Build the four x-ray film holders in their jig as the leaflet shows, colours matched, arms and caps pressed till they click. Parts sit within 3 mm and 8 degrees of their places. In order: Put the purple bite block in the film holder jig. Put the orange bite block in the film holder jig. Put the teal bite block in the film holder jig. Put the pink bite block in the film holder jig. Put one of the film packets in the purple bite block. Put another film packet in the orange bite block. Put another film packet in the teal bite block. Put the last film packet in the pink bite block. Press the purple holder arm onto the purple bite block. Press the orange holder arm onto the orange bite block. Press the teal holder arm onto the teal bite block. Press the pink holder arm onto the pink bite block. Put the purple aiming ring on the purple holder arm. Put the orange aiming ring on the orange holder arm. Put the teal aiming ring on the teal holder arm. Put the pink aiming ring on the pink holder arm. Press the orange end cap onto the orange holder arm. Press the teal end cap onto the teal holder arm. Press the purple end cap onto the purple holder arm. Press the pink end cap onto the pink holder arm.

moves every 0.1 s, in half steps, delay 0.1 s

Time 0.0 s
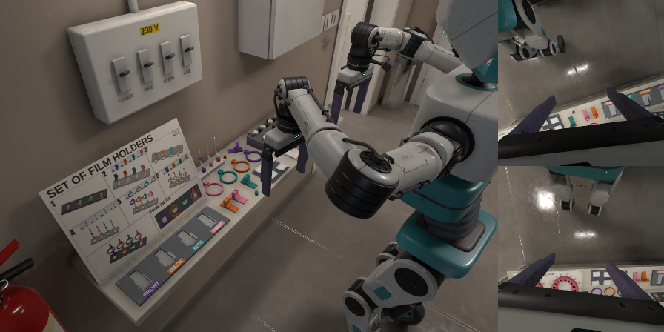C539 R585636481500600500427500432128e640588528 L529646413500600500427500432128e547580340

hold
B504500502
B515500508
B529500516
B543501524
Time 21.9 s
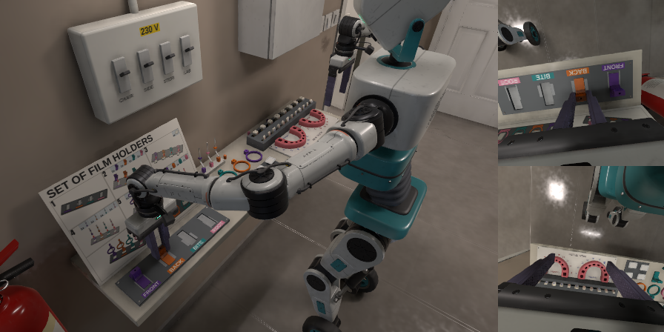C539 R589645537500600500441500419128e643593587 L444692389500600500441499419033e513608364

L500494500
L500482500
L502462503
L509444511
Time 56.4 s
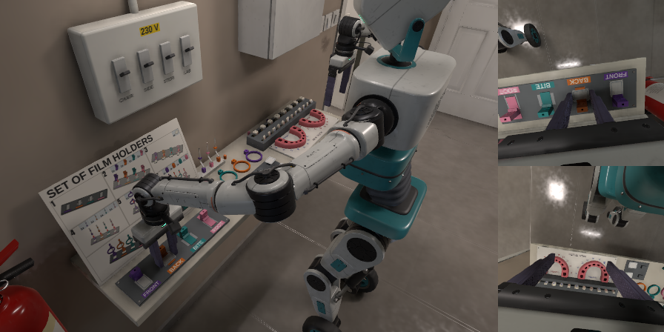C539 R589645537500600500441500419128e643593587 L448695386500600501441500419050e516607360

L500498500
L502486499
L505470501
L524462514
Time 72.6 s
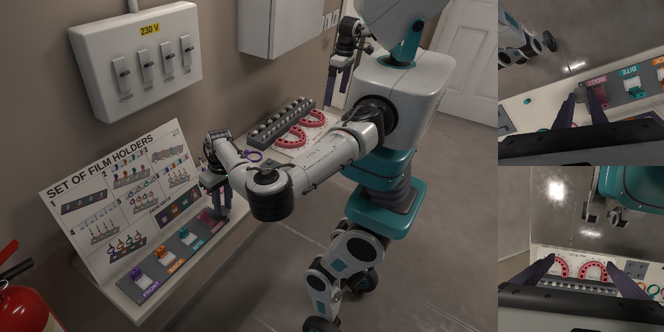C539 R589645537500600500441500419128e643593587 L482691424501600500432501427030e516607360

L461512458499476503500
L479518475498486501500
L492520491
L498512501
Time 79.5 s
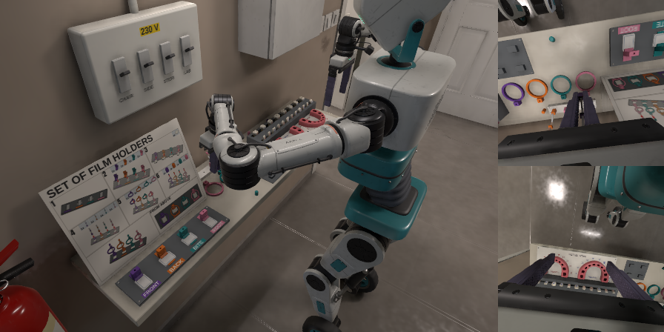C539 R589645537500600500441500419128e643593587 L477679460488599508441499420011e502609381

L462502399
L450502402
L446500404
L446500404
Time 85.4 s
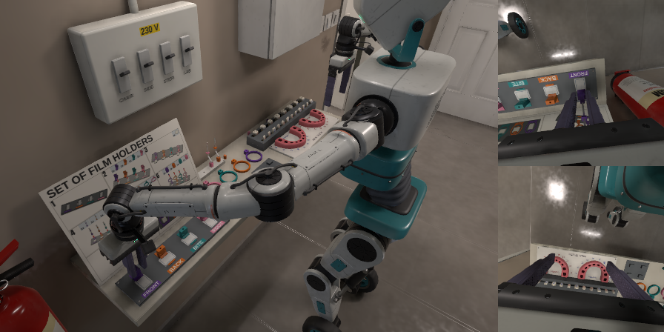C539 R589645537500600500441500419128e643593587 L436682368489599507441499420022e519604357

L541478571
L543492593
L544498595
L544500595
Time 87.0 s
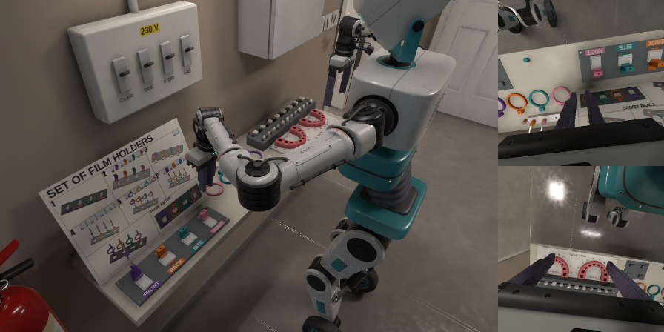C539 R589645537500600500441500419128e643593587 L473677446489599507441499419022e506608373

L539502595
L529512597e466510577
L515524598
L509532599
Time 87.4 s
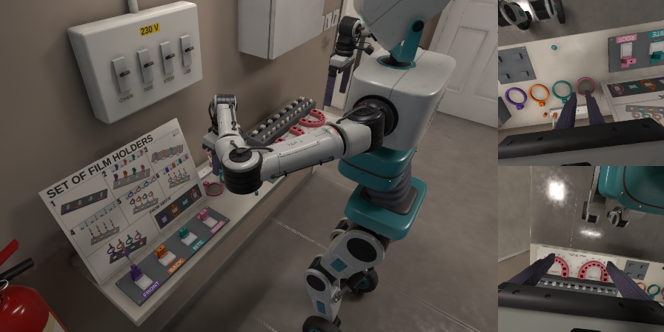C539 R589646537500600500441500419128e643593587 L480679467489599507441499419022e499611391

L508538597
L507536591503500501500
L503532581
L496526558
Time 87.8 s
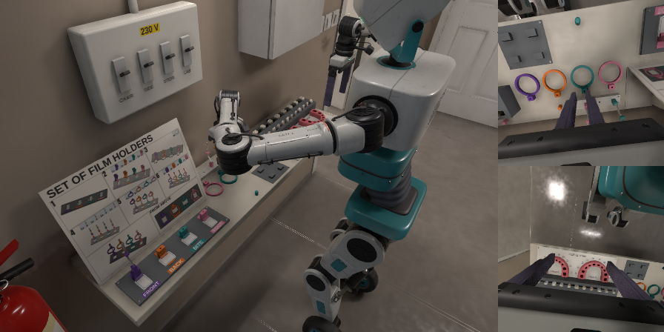C539 R589645537500600500441500419128e643593587 L482687488489599508441500419022e496616410

L490518534
L491508512
L497502502
hold
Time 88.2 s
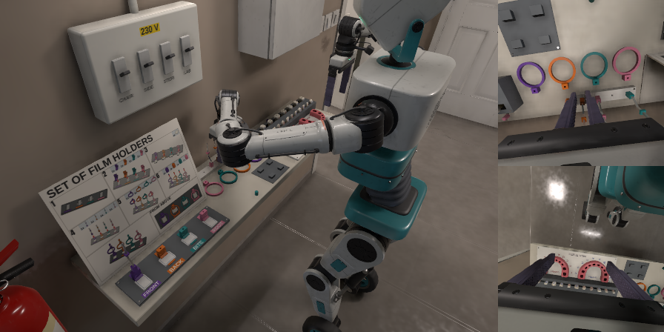C539 R589645537500600500441500419128e643593587 L480690494489599508441500419022e497618414

L500500500
hold
L495504503
L491508508
L485512511
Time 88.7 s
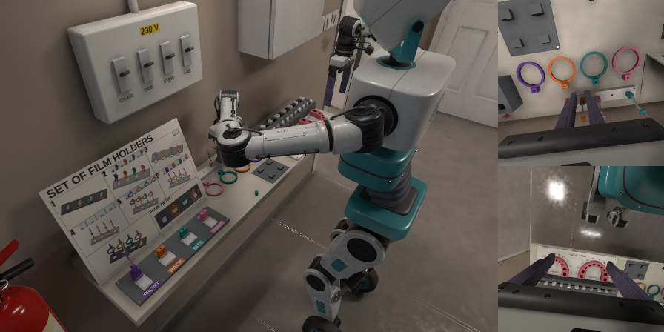C539 R589645537500600500441500419128e643593587 L480691495489599508441500419022e497618415

L484512512
L485508511
L487506510501500502500
hold
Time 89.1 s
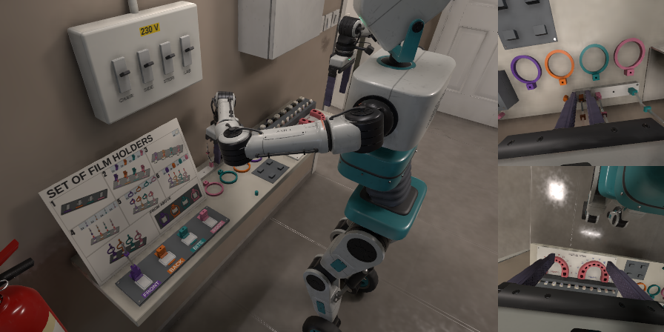C539 R589645537500600500441500419128e643593587 L476693497489599508441500419022e497619418

hold
L500500500500500500478
hold
hold
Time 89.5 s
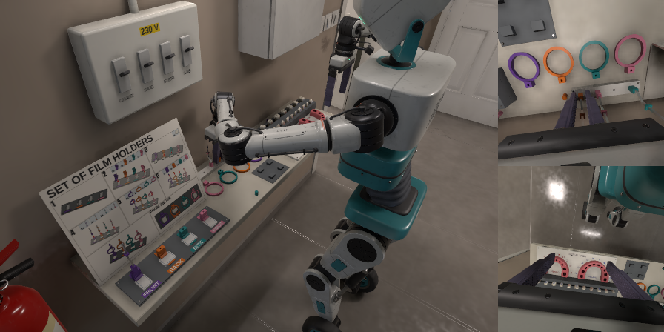C539 R589645537500600500441500419128e643593587 L476693497489599508441500419022e497619418

hold
hold
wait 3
L500488500
L500472500
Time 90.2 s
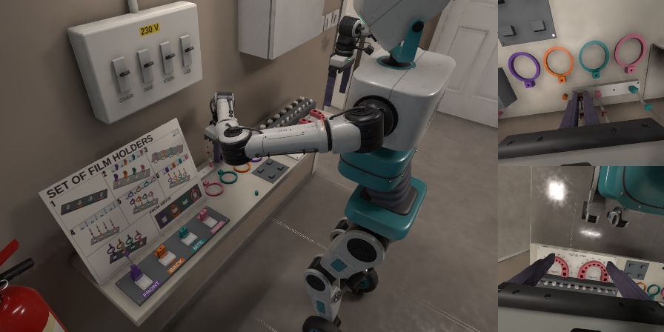C539 R589645537500600500441500419128e643593587 L476693497489599509441500419011e497619418

L499452498e495474496
L501438490e493464488
L506448455
L510470418
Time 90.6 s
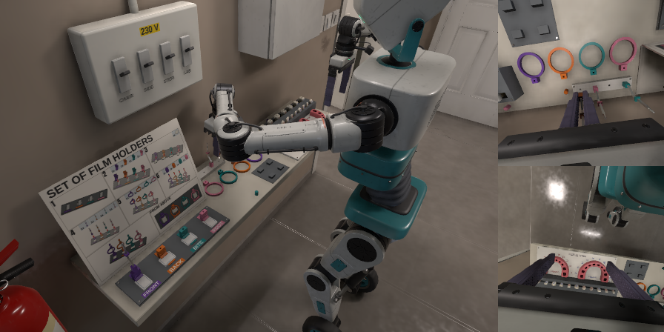C539 R589646537500600500441500419128e643593587 L476682496488599509441500419011e496613413

L511486396
L513498391
L512502389
L506502390
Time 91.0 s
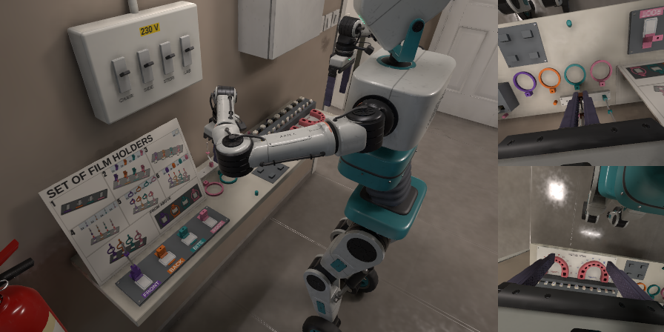C539 R589645537500600500441500419128e643593587 L479679473488599509441500419011e499611390

L486502392
L465500396
L453500400
L450500402
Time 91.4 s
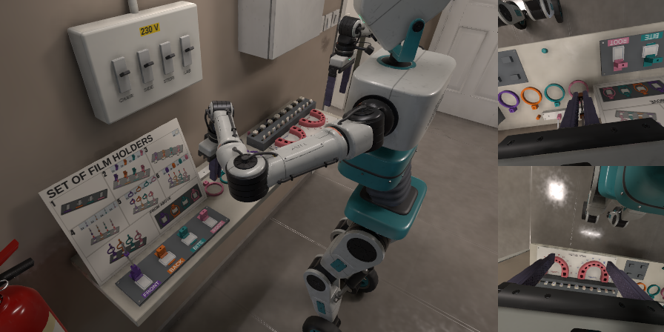C539 R589645537500600500441500419128e643593587 L474679450489599509441500419011e507609371

L450500402
L449502400
L449500400
L449500400
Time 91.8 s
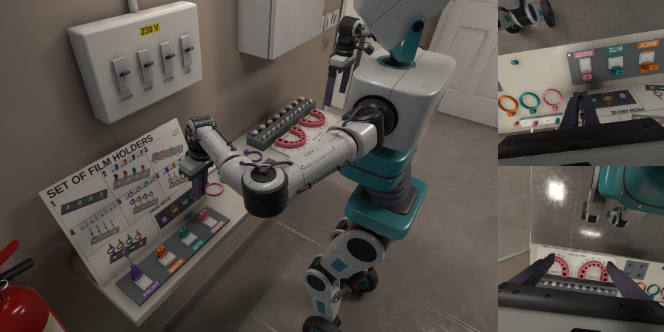C539 R589645537500600500441500419128e643593587 L463679428489599509441501419011e516606360

L450500402498500501500
L450500402
L450500402
L451500404
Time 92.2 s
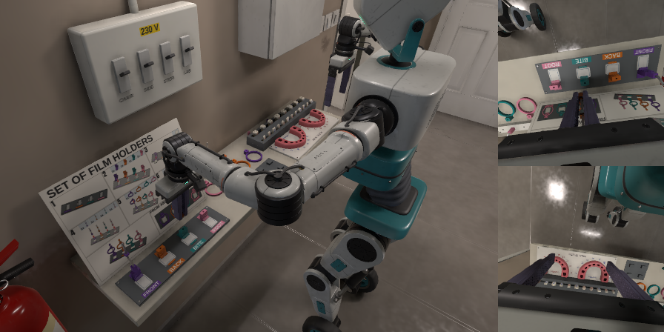C539 R589645537500600500441500419128e643593587 L453679406489599509441500419011e520604356

L457504414
L466508430
L480514458
L492518486
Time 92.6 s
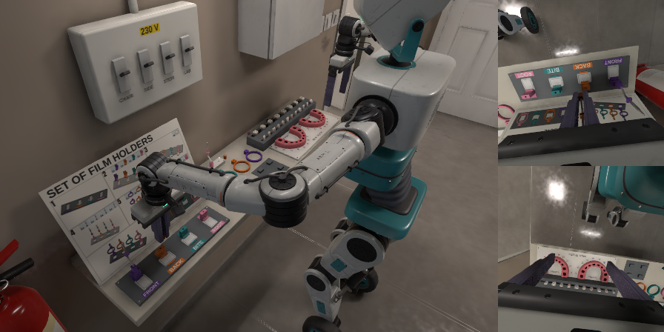C539 R589645537500600500441500419128e643593587 L444681389489599509441500419011e521604355

L497514499
hold
hold
hold
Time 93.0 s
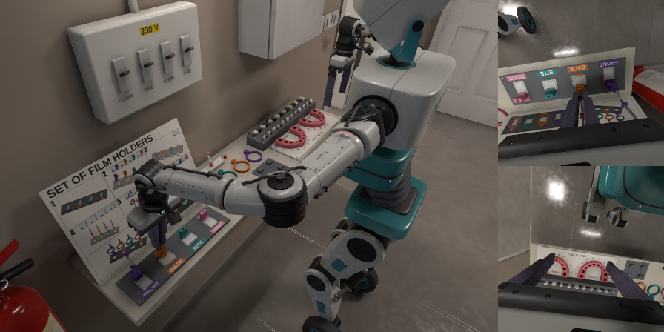C539 R589645537500600500441500419128e643593587 L444683389488599508441500419011e520604355

L502504499
L502510499
L500512500
L501512502
L501508502
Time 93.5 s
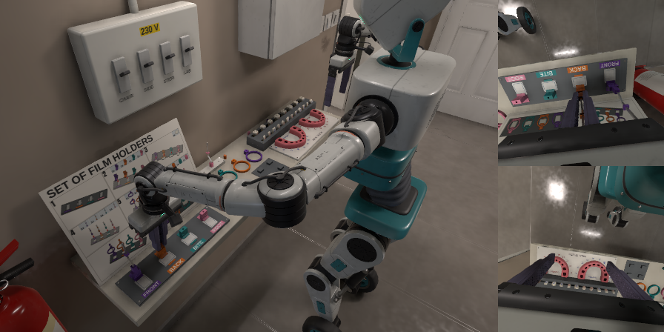C539 R589645537500600500441500419128e643593587 L444685389488599508441500419011e520605356

hold
hold
L500506500
L500512500
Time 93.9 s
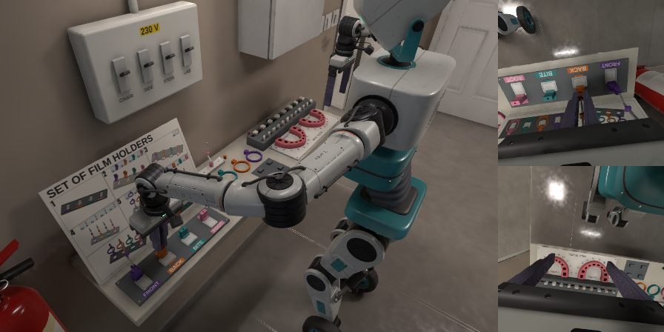C539 R589645537500600500441500419128e643593587 L444686389488599508441500419011e520605356

L500516500
L500522500499500498500
L500522500
hold
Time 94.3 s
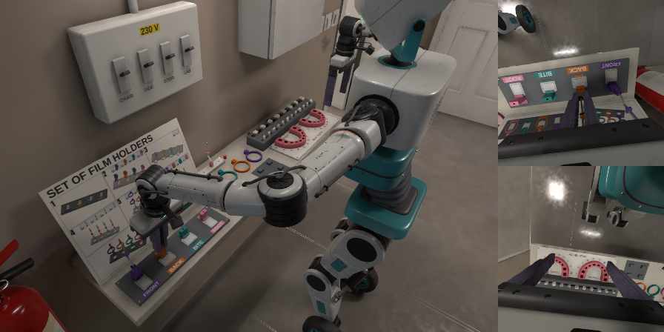C539 R590645537500600500441500419128e643593587 L444686389488599508441500419011e520605356

hold
L500514500
L500508500
L500502500
L500496500
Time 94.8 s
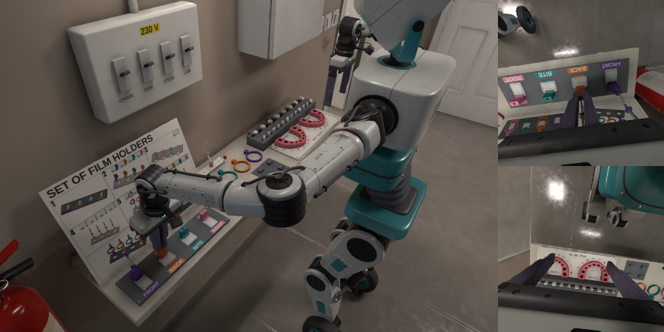C539 R589646537500600500441500419128e643593587 L444686389489599508441500419011e520605356

hold
L500496500
hold
hold
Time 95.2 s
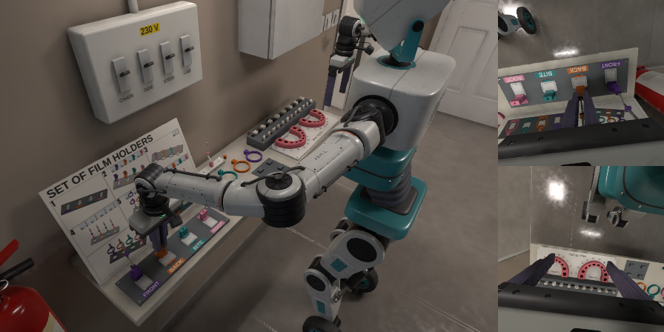C539 R589645537500600500441500419128e643593587 L444686389489599508441500419011e520605356

L500502500
L500504500500500500511
L500504500
hold
hold
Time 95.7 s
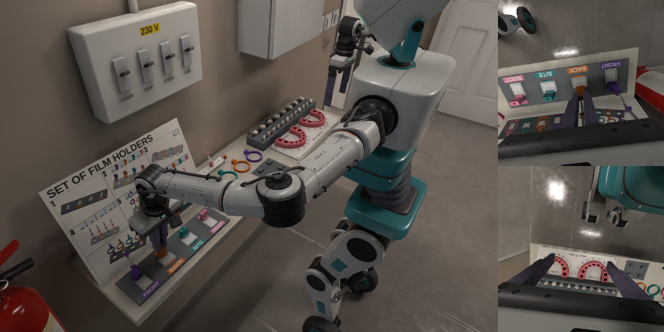C539 R589645537500600500441500419128e643593587 L444686389489599508441500419012e520605356

hold
hold
L502500499
L512496493
L523486484
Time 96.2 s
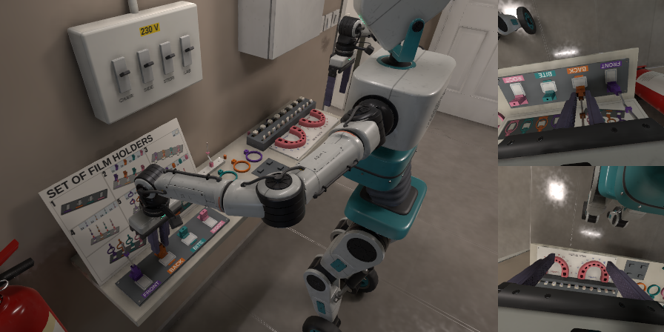C539 R589645537500600500441500419128e643593587 L445686388489599508441500419022e521604355

L531462477502500503500
L535444484505500504500
L538448529507500508500
L540466576508500509500
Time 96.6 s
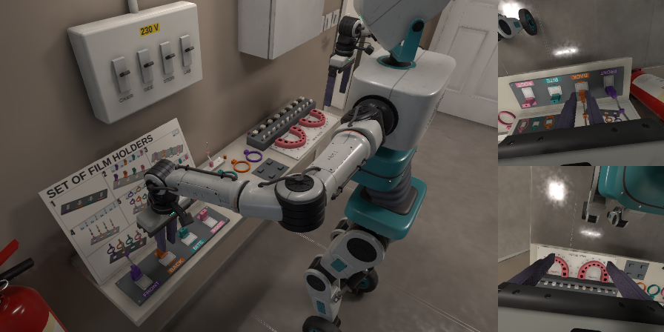C539 R589645537500600500441500419128e643593587 L452676388485598511441500419022e529599348

L541484599508500509500
L541494603508500509500
L543498602510500510500
L543500602510500510500
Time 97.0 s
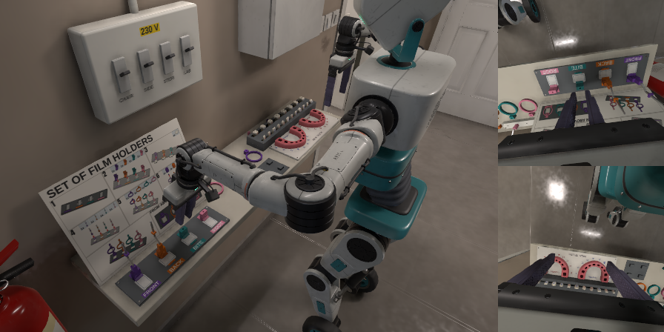C539 R589645537500600500441500419128e643593587 L460674407478596515441499419022e531598347

L544500604508502509500
L544500604508502509500
L543500602509500508500
L543502602510500510500
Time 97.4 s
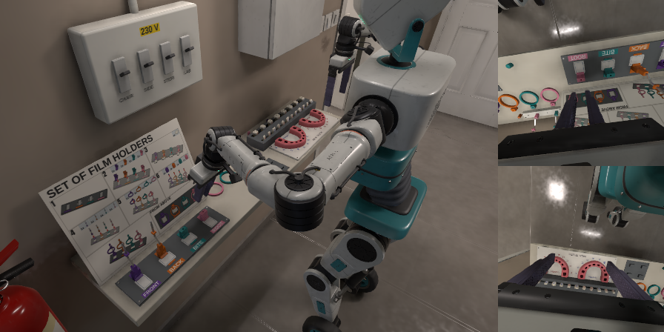C539 R589645537500600500441500419128e643593587 L471674432470593522441500419022e525601351

L540510601509500511500
L532522599509500511500
L498536592510500510500e449538560
L461546585510500510500
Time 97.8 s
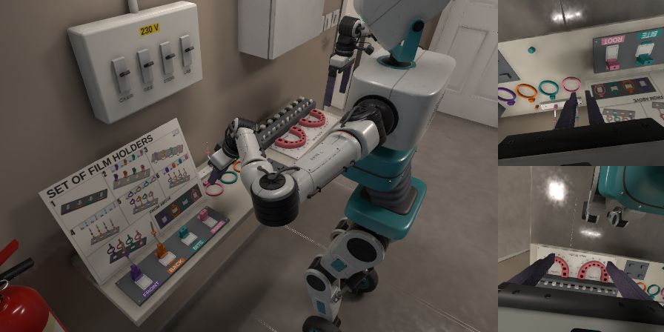C539 R589645537500600500441500419128e643593587 L476679454462588528441500419022e514609362

L439546575508502509500
L436544561507502508500
L448530542506500506500
L466520525503500505500
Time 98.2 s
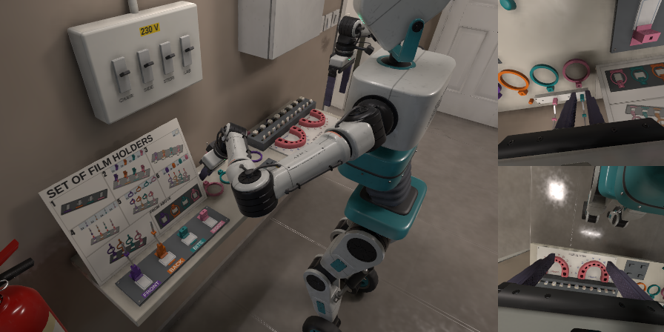C539 R589645537500600500441500419128e643593587 L464687468457585532441501419022e507617374

L483510510
hold
hold
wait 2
L490508506
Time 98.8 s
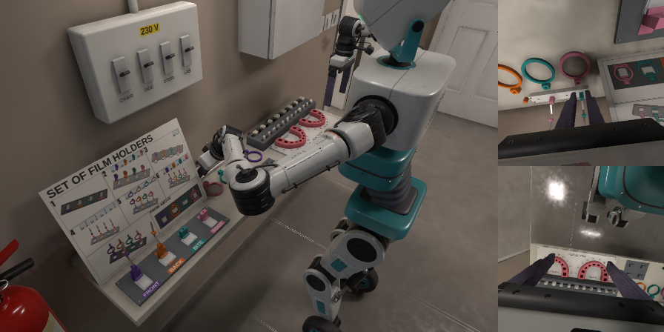C539 R589645537500600500441500419128e643593587 L462689469456584533441500420022e507618375

L484514512
L481514516
L482510513
L489506509
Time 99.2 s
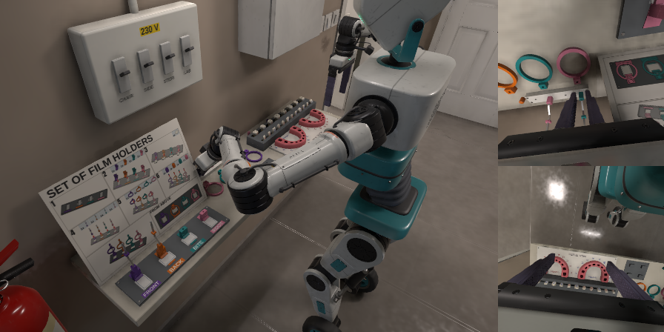C539 R589645537500600500441500419128e643593587 L458691471456584532440500420022e505620378

hold
hold
L500500500500500500478
hold
hold
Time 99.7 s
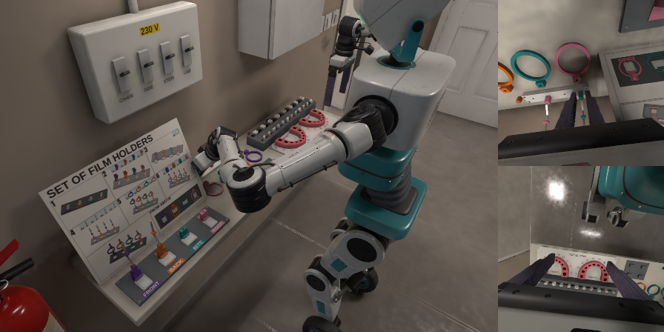C539 R589645537500600500441500419128e643593587 L457692472456584532441500420022e505620379

hold
hold
hold
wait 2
L500488500
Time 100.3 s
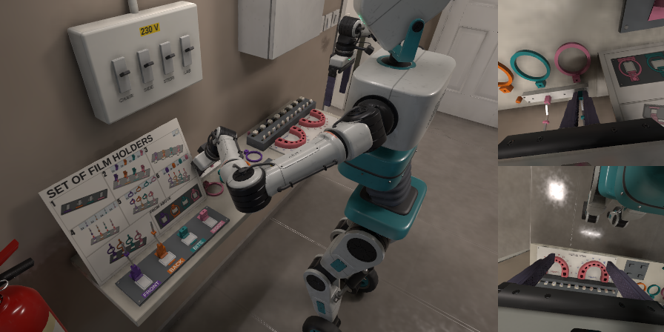C539 R589645537500600500441500419128e643593587 L457692472456584532441500420011e505620379

L500474500
L500456500
L506444494e500474488
L532448472e512468465
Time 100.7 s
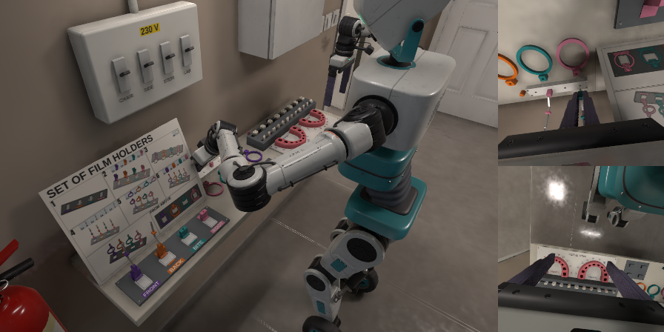C539 R589645537500600500441500419128e643593587 L458683472456584533441500420011e505617377

L562464448
L575482433
L571496424
L548502412
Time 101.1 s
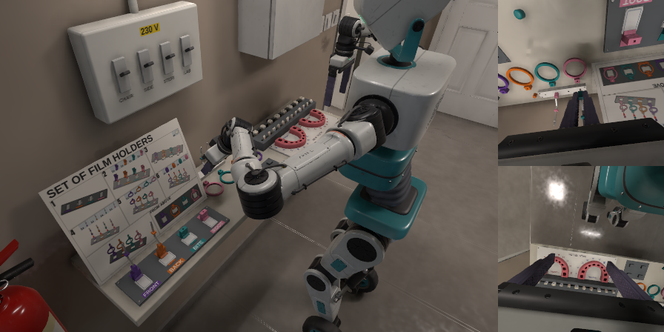C539 R589645537500600500441500419128e643593587 L472678458456584533441500420011e514610363

L520502403
L490502399
L465502400
L454502402
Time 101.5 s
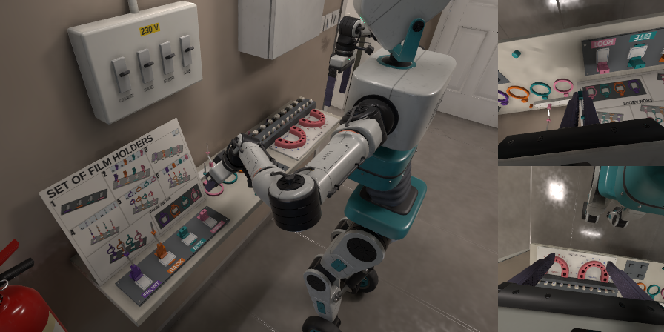C539 R589645537500600500441500419128e643593587 L471678437456584533440500420011e529599349

L453500403e552470470
L453500403
L455500406
L461504416497498499500
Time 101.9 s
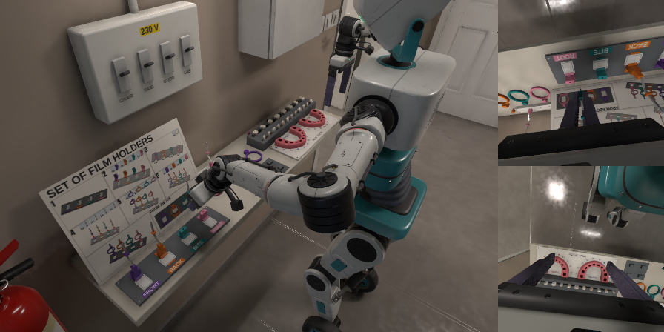C539 R589645537500600500441500419128e643593587 L461678416456584533441501420011e539593343

L466508434
L481514463
L495518487
L501514497
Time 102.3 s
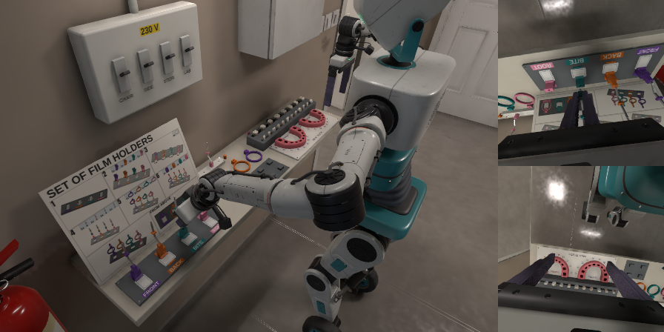C539 R589645537500600500441500419128e643593587 L457680406457584532441500419011e540592343

hold
L501500502
hold
hold
L500504500
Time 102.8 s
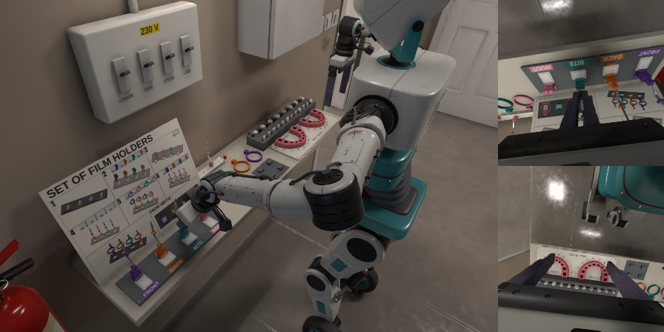C539 R589645537500600500441500419128e643593587 L457682406456584532441500419011e539592343

L500510500500502500500
L500514500
L500512500
L499508498
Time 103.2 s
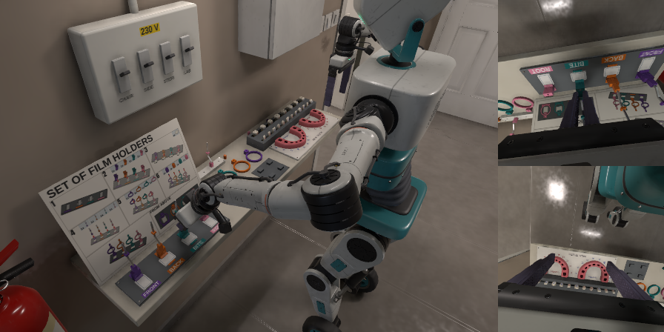C539 R589645537500600500441500419128e643593587 L457684407457584532440500420011e538593344

hold
hold
hold
L500506500
L500512500
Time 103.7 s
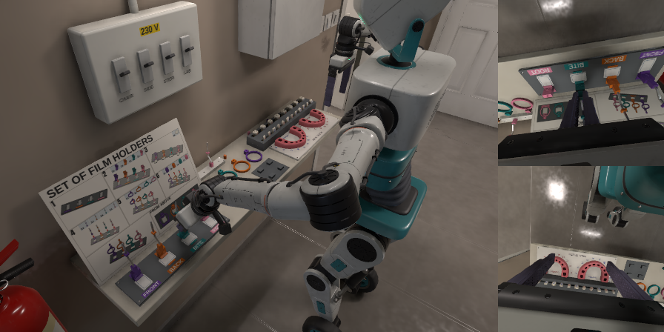C539 R589645537500600500441500419128e643593587 L457685406457584532441500420011e538593344

L500514500
L502520499
hold
hold
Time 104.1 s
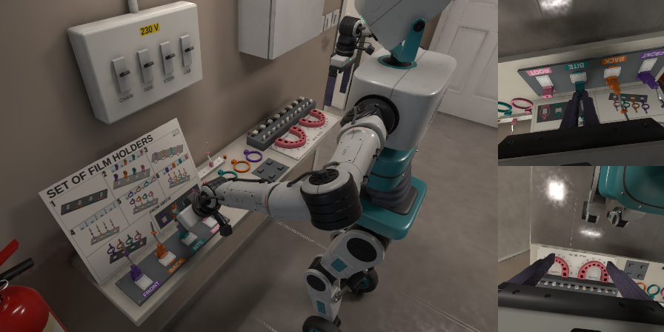C539 R590645537500600500441500419128e643593587 L457685406455583532441499420011e538593344

hold
L500512500
L500506500
L500502500
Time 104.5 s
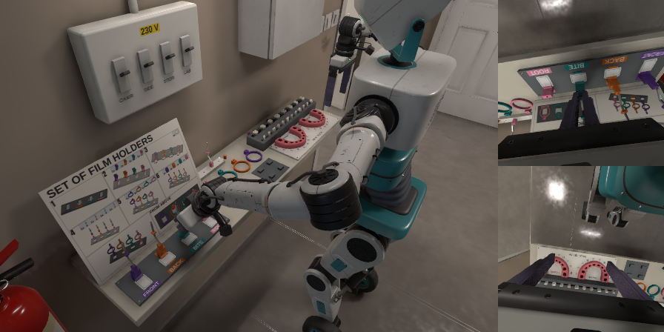C539 R589646537500600500441500419128e643593587 L457685406456584532441500420011e538593344

L500496500
hold
hold
L500498500
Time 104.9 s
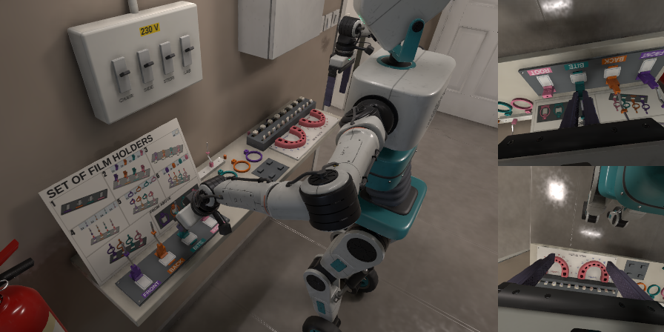C539 R589645537500600500441500419128e643593587 L457685406457584532441500420011e538593344

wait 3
L500502500
L500504500500500500511
L500504500
hold
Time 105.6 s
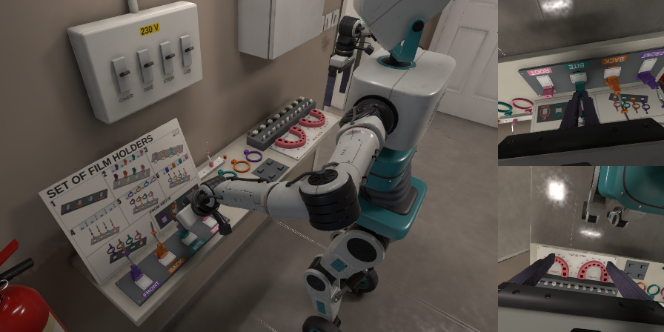C539 R589645537500600500441500419128e643593587 L457685406457584532441500420011e538593344

hold
hold
hold
L502500499
L511496491
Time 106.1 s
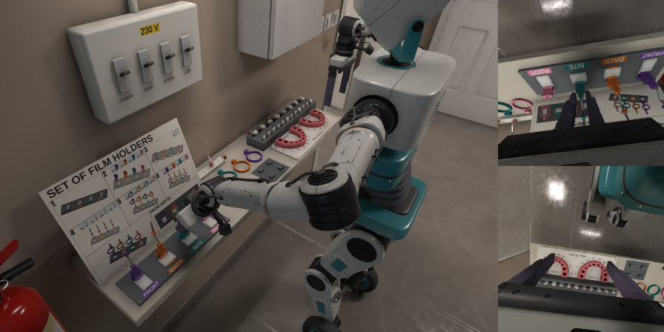C539 R589645537500600500441500419128e643593587 L457685406457584532441500420022e538593344

L523486484
L533466485498500497500e538482485
L537452499496500493500
L535464540494500490500
